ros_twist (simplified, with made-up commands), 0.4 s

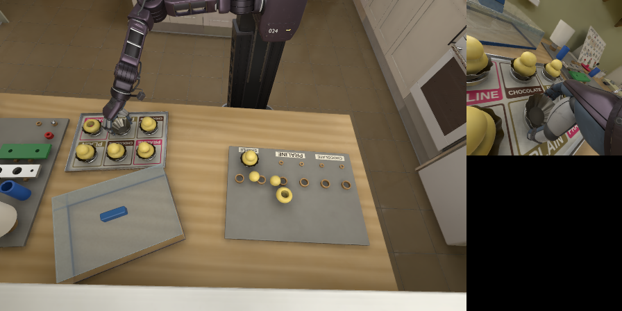R 373 -654 26, 15 3 -99, 56 -83 6, 58, tips 12 4 104, 20 77 105, 5 73 105, -9 35 48, -18 35 44. Base. Camera 946 -392 770, -46 15 -87, 19 98 7

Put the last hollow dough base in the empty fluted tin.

twist: {linear: {x: 0.000, y: 0.000, z: 0.008}, angular: {x: 0.00, y: 0.00, z: 0.00}}
gripper: {position: 0.081}
thumb: {thumb_x: 0.000, thumb_y: -0.020, thumb_z: 0.001}
index: {index_x: 0.000, index_y: 0.017, index_z: 0.001}
middle: {middle_x: 0.000, middle_y: 0.027, middle_z: 0.000}
ring: {ring_x: -0.001, ring_y: -0.002, ring_z: 0.012}
little: {little_x: -0.001, little_y: -0.003, little_z: 0.008}
cmd_vel: {linear: {x: 0.000, y: 0.000}, angular: {z: 0.000}}
